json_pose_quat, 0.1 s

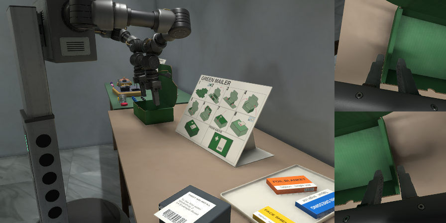R 433 -157 897, 11 -3 -99, -22 -97 0, 26. L 486 75 898, 12 -3 -99, -22 -97 0, 24. Base. Camera -248 -1273 1200, 54 80 -26, 83 -56 -2
{"right": {"position": [0.433, -0.157, 0.897], "rotation": [0.009, 0.992, -0.112, 0.058], "gripper": 0.026}, "left": {"position": [0.486, 0.075, 0.898], "rotation": [0.009, 0.992, -0.112, 0.062], "gripper": 0.024}, "base": [0.000, 0.000, 0.000]}

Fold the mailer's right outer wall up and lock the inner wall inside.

{"right": {"position": [0.431, -0.156, 0.895], "rotation": [0.038, 0.992, -0.114, 0.038], "gripper": 0.000}, "left": {"position": [0.483, 0.075, 0.895], "rotation": [-0.027, 0.992, -0.109, 0.051], "gripper": 0.000}}
